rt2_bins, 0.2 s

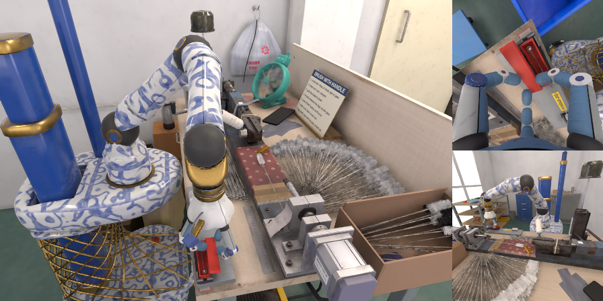R 284 -413 804, 3 -2 -100, -49 87 -3, 26, tips 0 -21 132, 20 12 133, -17 9 131. Camera 239 -818 1294, 15 84 -52, 98 -19 -1

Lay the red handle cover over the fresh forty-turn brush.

0 118 133 126 132 119 134 234 128 128 128 128 128 128 128 128 128
